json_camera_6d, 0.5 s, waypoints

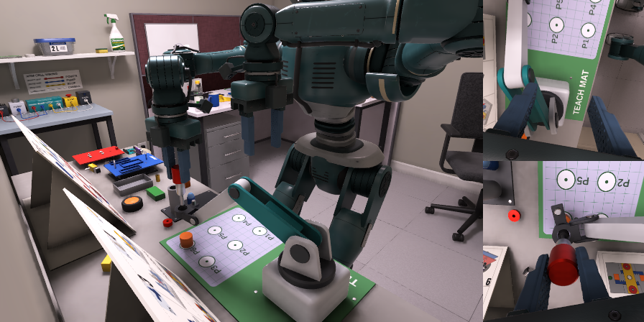R -134 29 635, 3 92 39, 84 19 -51, 28. L 41 -32 573, 3 93 38, 80 -25 55, 56. Base. Camera 452, -3 -92 -38
{"right": {"position": [-0.134, 0.029, 0.635], "rotation": [0.544, -0.342, 0.766, 0.839, 0.191, -0.510], "gripper": 0.028}, "left": {"position": [0.041, -0.032, 0.573], "rotation": [-0.603, -0.284, 0.746, 0.798, -0.247, 0.550], "gripper": 0.056}, "base": [0.000, 0.000, 0.000]}

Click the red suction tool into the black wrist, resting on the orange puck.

{"right": {"position": [-0.133, 0.071, 0.653], "rotation": [0.544, -0.341, 0.767, 0.839, 0.191, -0.510], "gripper": 0.016}, "left": {"position": [0.041, -0.032, 0.572], "rotation": [-0.603, -0.284, 0.746, 0.798, -0.247, 0.550], "gripper": 0.056}, "base": [0.000, 0.000, 0.000]}
